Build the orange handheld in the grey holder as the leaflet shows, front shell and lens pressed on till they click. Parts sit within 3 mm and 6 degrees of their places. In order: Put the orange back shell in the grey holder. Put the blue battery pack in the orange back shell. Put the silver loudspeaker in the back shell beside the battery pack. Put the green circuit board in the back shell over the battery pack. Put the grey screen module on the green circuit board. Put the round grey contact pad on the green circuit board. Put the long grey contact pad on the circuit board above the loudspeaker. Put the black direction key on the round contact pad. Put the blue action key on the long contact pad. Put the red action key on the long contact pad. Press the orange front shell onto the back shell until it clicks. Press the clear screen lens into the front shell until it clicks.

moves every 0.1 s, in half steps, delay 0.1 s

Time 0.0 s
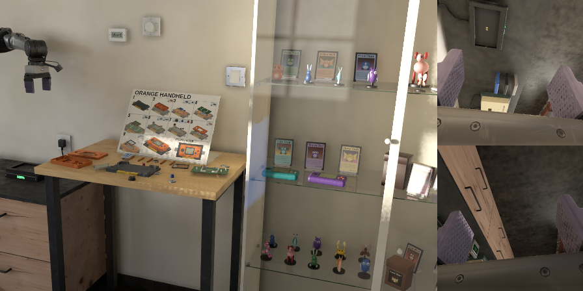C514 R296570624500600500468500405094e244533562 L305564738500600500468500405094e246512794

hold
B501500502
B505500507
B511500515
B518500523
B524500531
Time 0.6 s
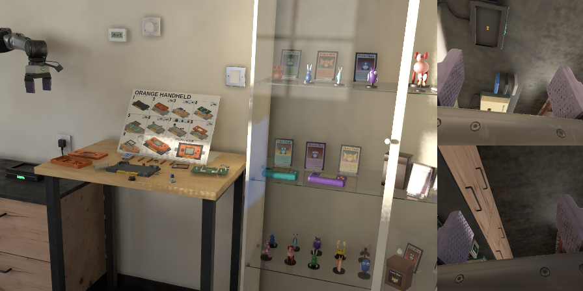C514 R297570625500600500469500405094e248533563 L305564739500600500469500405094e245512795

B530499538
B536498545
B541497551
B547495557
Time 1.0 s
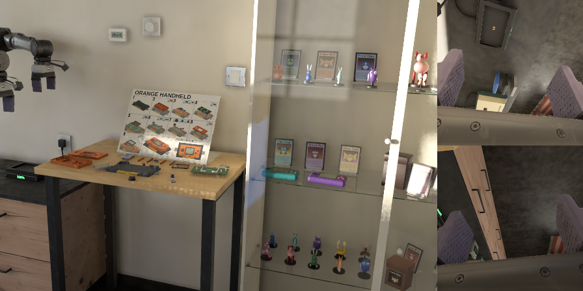C514 R313570636500600500480500402094e269533568 L308564750500600500480500402094e243512798

B552492562
B557489567
B561486572
B565481576
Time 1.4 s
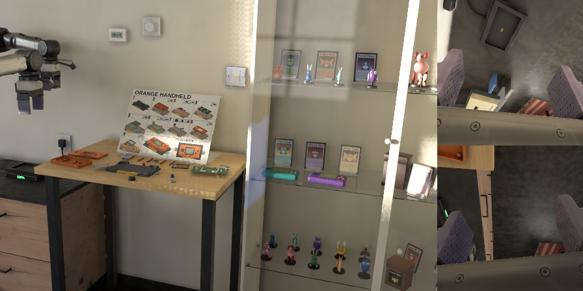C514 R336570652500600500497500400094e305533577 L311564763500600500497500400094e238512799

B566476578
B567472580
B568468582
B567463584
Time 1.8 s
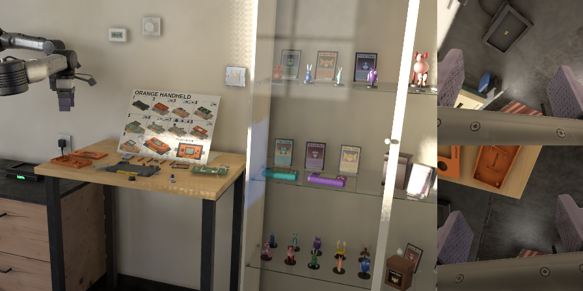C514 R361570672500600500519500402094e347533593 L312564775500600500520500402094e233512794

B564459583
B561456582
B556453581
B551451579
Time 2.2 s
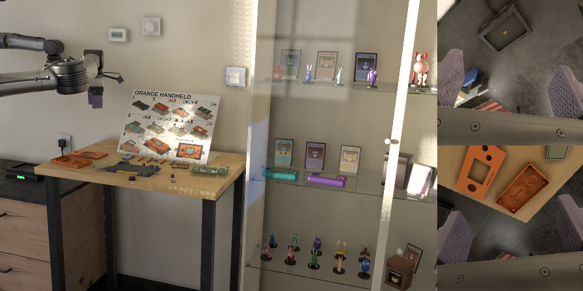C514 R382570693500600500542500409094e387533612 L309564781500600500543500409094e228512780

B546452576
B541452573
B535454568
B530456564
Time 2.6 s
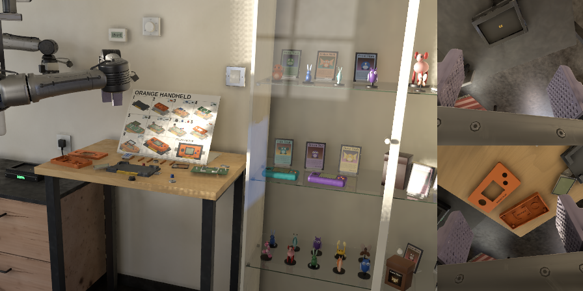C514 R393569709500600500561500421094e416533631 L303564779500600500561500421094e224512760

B525459558
B520463552
B516468546
B513473539
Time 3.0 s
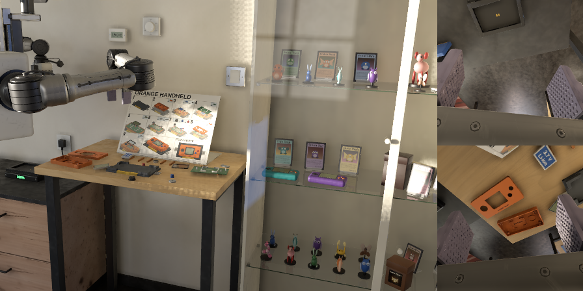C514 R397570719500600500574500433094e433533646 L297564773500600500574500433094e222512741

B509478532
B506483524
B504488517
B503493509
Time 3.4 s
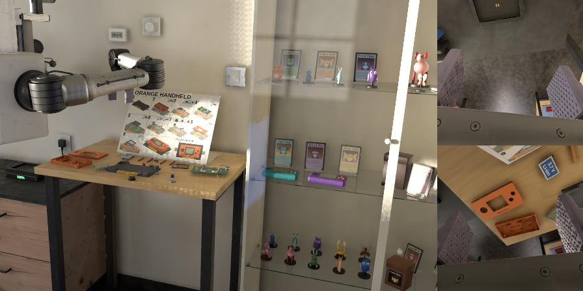C514 R398570724500600500580500440094e441533655 L292564767500600500580500440094e221512728

hold
hold
hold
hold
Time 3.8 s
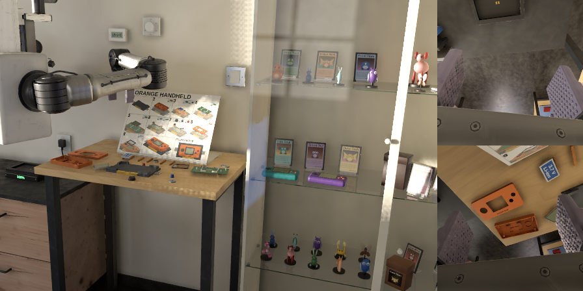C514 R398570725500600500581500441094e442533657 L292564767500600500581500442094e221512726

hold
R501500491500506500500
R502502475500516500500
R507504445500536500500
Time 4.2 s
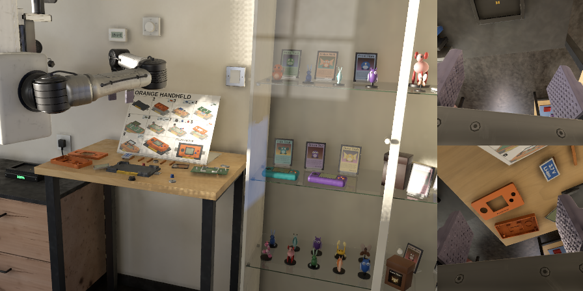C514 R398570724500600500580500440094e442533656 L292564767500600500581500442094e221512726

R510512416500556500500
R513534392500572500500
R515556381499578502500
R515574378499582502500
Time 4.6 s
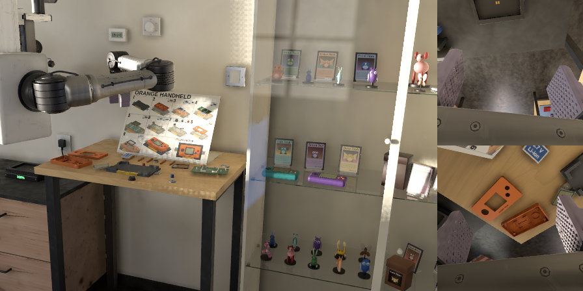C514 R399571712500600501560500420094e451534646 L292564767500600500581500442094e221512726

R513584377497582501500
R512588379497580501500
R512588386500574500500e535542413 Le502500501
R510580411500558500500
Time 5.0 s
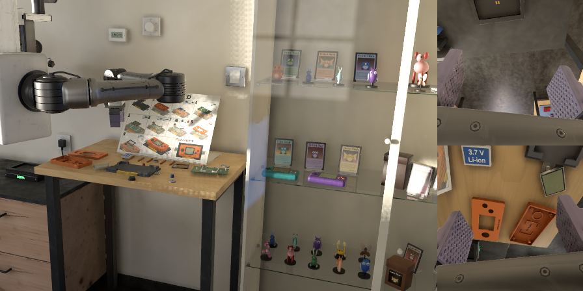C514 R402589684500600500499500400094e462543627 L292564767500600500581500442094e221512726

R508566441499540502500
R502544471497522501500
R501524491
hold
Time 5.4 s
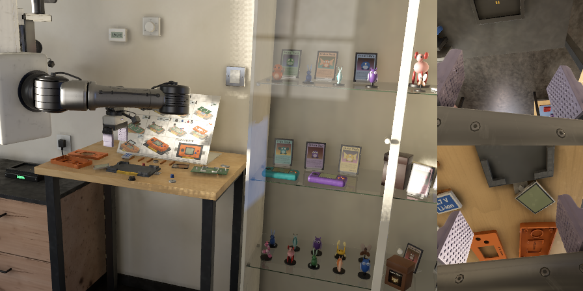C514 R404603670500600500468500405094e465550616 L292564767500600500581500442094e221512726

hold
hold
R500500500
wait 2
R490500501
R476500504500502500500
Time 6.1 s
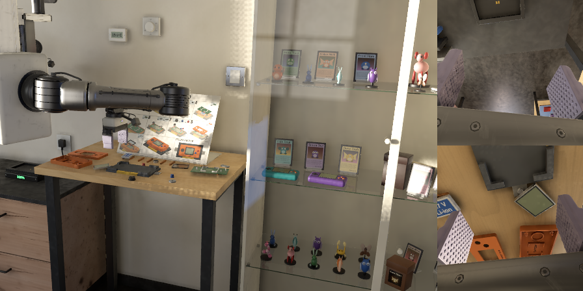C514 R404604670500600500468500405094e465551616 L292564767500600500581500442094e221512726

R446500510500504500500
R414500515500508500500
R392504520502508501500e450512610
R382512521502510501500
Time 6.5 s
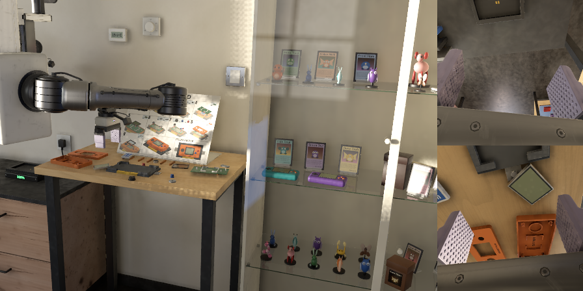C514 R396604671500600499466500406094e461552627 L292564767500600500581500442094e221512726

R380528520500510500500
R384546518500510500500
R398554515500508500500
R419552514502506501500
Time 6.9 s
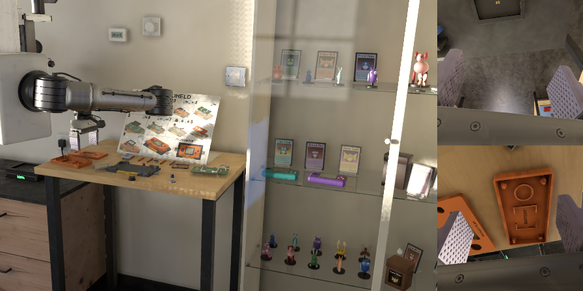C514 R369610676500600500458500409094e447559651 L292564767500600500581500442094e221512726

R454536508502504501500
R481520504
hold
R500502500
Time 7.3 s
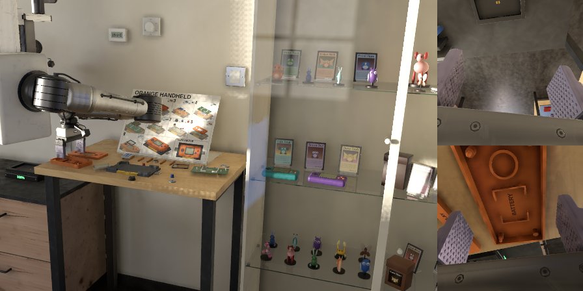C514 R358617678500600500455500411094e437566659 L291564767500600500581500442094e221512726

hold
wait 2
R501514498
R499528497498502499500
R499534497
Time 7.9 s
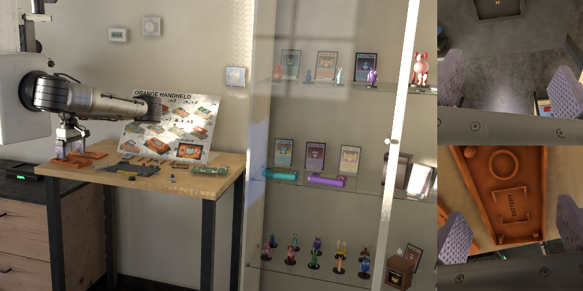C514 R357619678500600501455501411094e437567659 L292564767500600500581500442094e221512726

R498528499
R500520500
R502512501
hold
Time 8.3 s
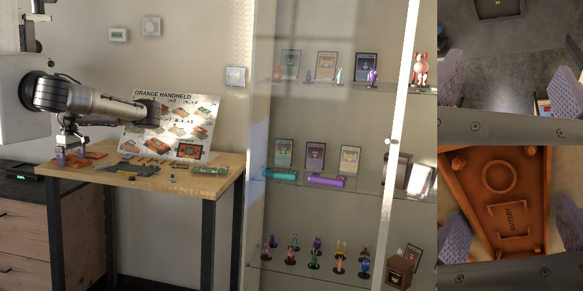C514 R357625677500600500454500411094e436571658 L292564767500600500581500442094e221512726

hold
R498500499500500500481
hold
hold
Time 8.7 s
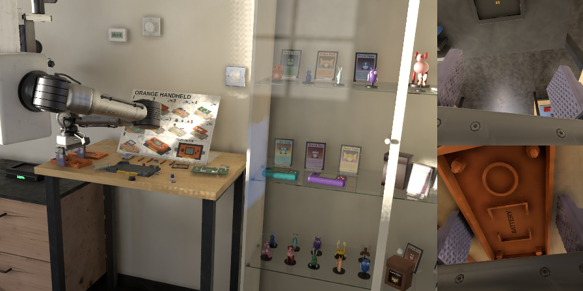C514 R358625677500600500455500411094e436571658 L292564767500600500581500442094e221512726

hold
hold
hold
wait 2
R502490501
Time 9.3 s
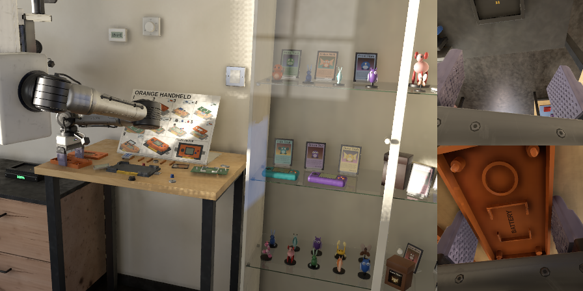C514 R357625677500600500455500411079e436571658 L292564767500600500581500442094e221512726

R504478501
R522462495499498502500
R548450488499496502500
R583460478499494502500e573454435
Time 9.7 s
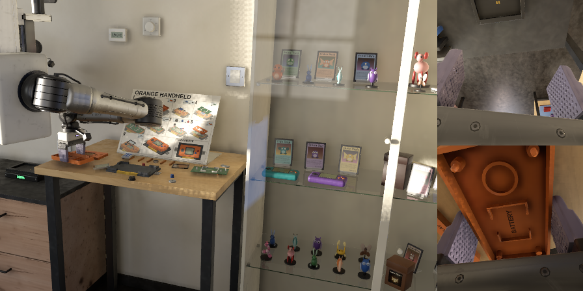C514 R360620677500600500455499410079e438568657 L291564767500600500581500442094e221512726

R609476471498492503500e589458403
R623492465498492503500e590466380
R625498465496492502500
R627500466496492502500
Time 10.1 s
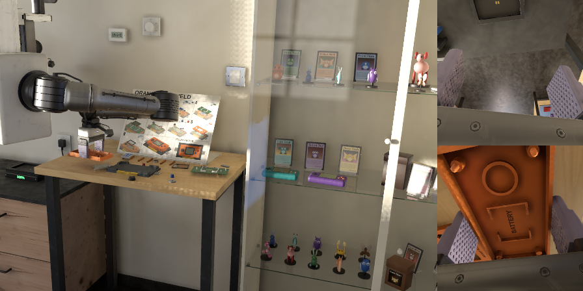C514 R383615670498600499460498408079e455560639 L292564767500600500581500442094e221512726

R626502467498492503500
R627502466498492503500
R622502467497492501500
R600508474497492501500e515484407
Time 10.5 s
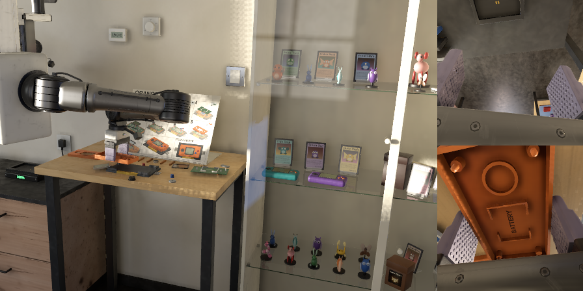C514 R406615664495600497465495406079e466555610 L292564767500600500581500442094e221512726

R571516482e505488444
R537518491499496502500e502496471
R512514496500498500500
hold
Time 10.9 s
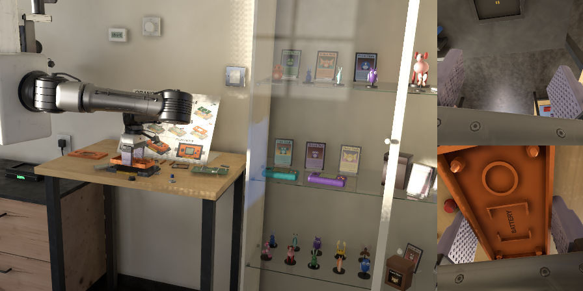C514 R422618660494600495469494405079e468553596 L292564767500600500581500442094e221512726

hold
R500500500
hold
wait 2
R500504500
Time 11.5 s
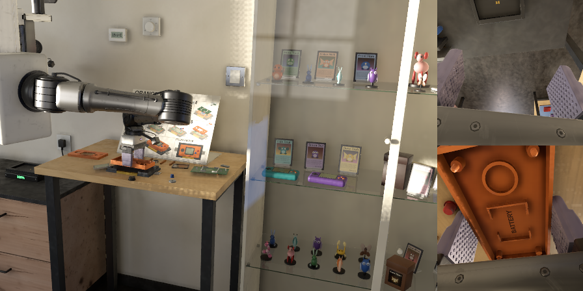C514 R422619660495600495469494405079e468553596 L292564767500600500581500442094e221512726

R499508502498500499500
R499510502
R502508501
R504504498
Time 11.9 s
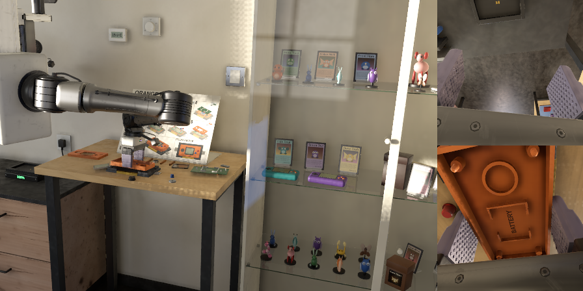C514 R422620660495600495469493405079e468554597 L292564767500600500581500442094e221512726

R507502497
R506502499499500497500
R502504501497500493500
R502502504
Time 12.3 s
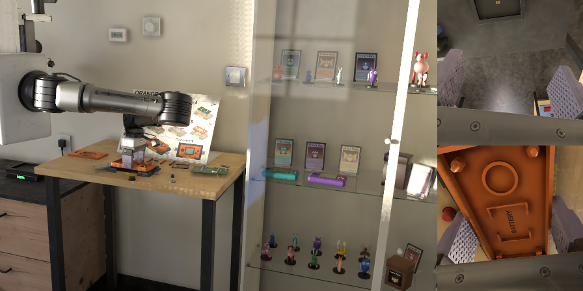C514 R422621660496600494469493405079e468554596 L291564767500600500581500442094e221512726

R503502507502500497500
R501504506507500497500
R501506503512500496500
R499508502
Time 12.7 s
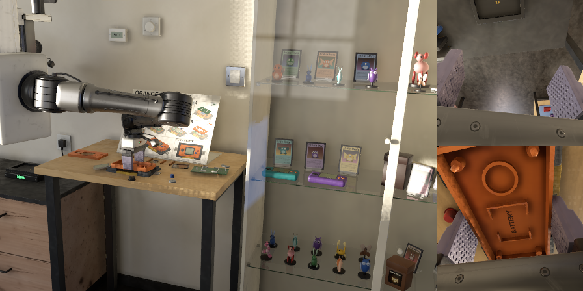C514 R422622660499600496469496405079e468555597 L292564766500600500581500442094e221512726

R500508500506500499500
R500506500
hold
hold
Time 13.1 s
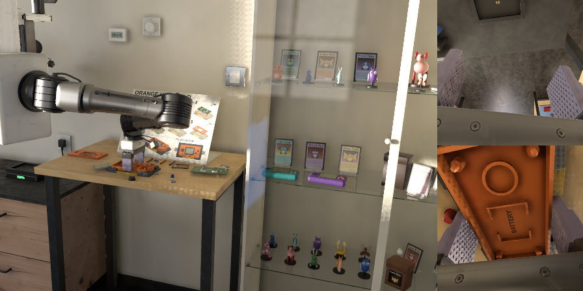C514 R422623660500600500469500405079e468556596 L292564767500600500581500442094e221512726

R498502499499500502511
hold
hold
hold
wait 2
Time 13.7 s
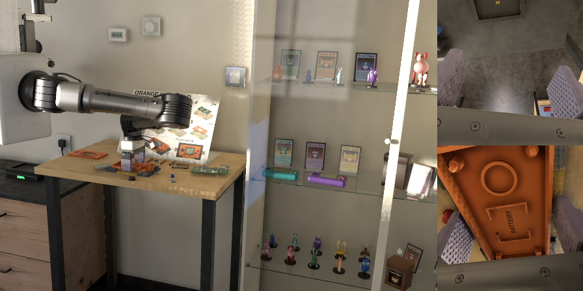C514 R422624660500600500469500405090e468556596 L292564767500600500581500442094e221512726

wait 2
R500492500
R501482503500500500472
R497468508
R492460519500498500500
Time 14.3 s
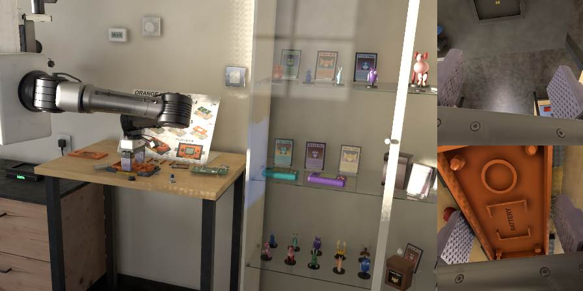C514 R422622660500600500469499405090e468555596 L292564767500600500581500442094e221512726

R482468550500496500500
R471482581500494500500
R462494606501492498500e480500616
R456498615501490498500e471502622
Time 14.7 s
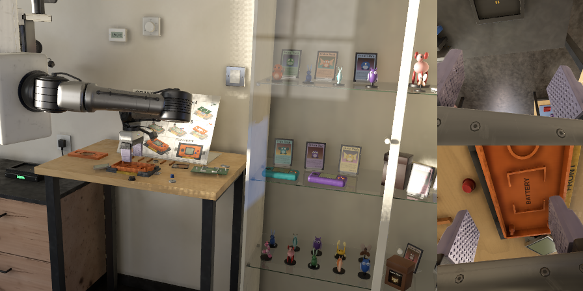C514 R420616667500600499471499404079e467553606 L292564766500600500581500442094e221512726

R455500616500490500500e463502619
R460502610502490501500e457506606
R467504588502492501500e465502580
R478510560e472506554
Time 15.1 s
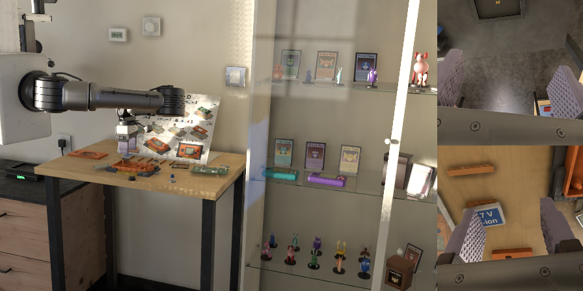C514 R410616693500600499478500402062e460554630 L292564767500600500581500442094e221512726

R489510528500498500500e484508528
R496506509
hold
hold
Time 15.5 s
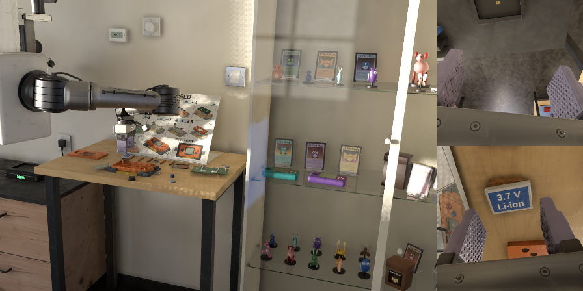C514 R407617702500600500480499402062e456555638 L292564767500600500581500442094e221512726

hold
hold
hold
R501510498
R501520498
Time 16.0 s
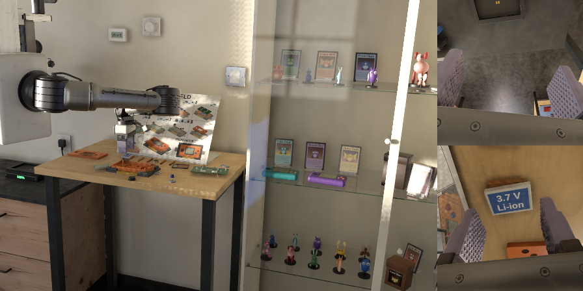C514 R407617701500600500480500402062e456555638 L292564767500600500581500442094e221512726

R501526498
R500522500
R500514500
R500508500
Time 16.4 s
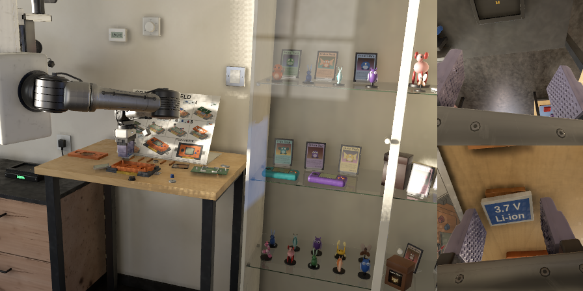C514 R407622701500600500480500402062e456558638 L292564767500600500581500442094e221512726

hold
hold
R500500500500500500483
hold
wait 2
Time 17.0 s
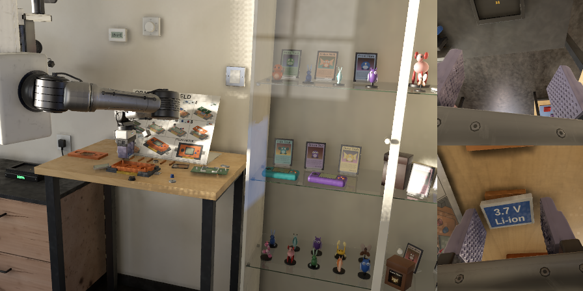C514 R407623701500600500480500402062e455558638 L292564767500600500581500442094e221512726

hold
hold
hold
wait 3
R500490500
